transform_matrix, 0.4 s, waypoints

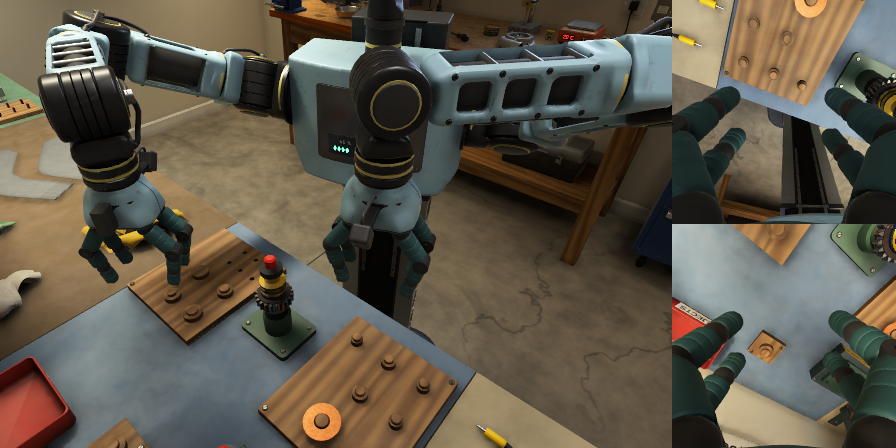R 483 -201 1078, 0 0 -100, -28 96 0, 62, tips 19 -38 131, 19 41 131, -19 41 131, -19 -41 131. L 419 93 1102, 0 1 -100, -1 -100 -1, 61, tips 19 38 131, 19 -40 131, -19 -40 131, -19 40 131. Base. Camera 794 169 1467, -75 -26 -61, -32 95 0
right matrix: -0.961 -0.275 0.002 0.483 -0.275 0.961 0.004 -0.201 -0.003 0.003 -1.000 1.078; gripper: 0.062; thumb: 0.019 -0.038 0.131; index: 0.019 0.041 0.131; middle: -0.019 0.041 0.131; ring: -0.019 -0.041 0.131
left matrix: 1.000 -0.007 0.002 0.419 -0.007 -1.000 0.011 0.093 0.002 -0.011 -1.000 1.102; gripper: 0.061; thumb: 0.019 0.038 0.131; index: 0.019 -0.040 0.131; middle: -0.019 -0.040 0.131; ring: -0.019 0.040 0.131
base: 0.000 0.000 0.000

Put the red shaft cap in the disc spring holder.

right matrix: -0.962 -0.273 0.000 0.484 -0.273 0.962 0.003 -0.201 -0.001 0.003 -1.000 1.077; gripper: 0.032; thumb: 0.019 -0.026 0.131; index: 0.019 0.023 0.131; middle: -0.019 0.023 0.131; ring: -0.019 -0.023 0.131
left matrix: 1.000 -0.016 -0.004 0.371 -0.016 -1.000 0.001 -0.035 -0.004 -0.001 -1.000 1.088; gripper: 0.028; thumb: 0.019 0.021 0.131; index: 0.019 -0.022 0.131; middle: -0.019 -0.022 0.131; ring: -0.019 0.021 0.131
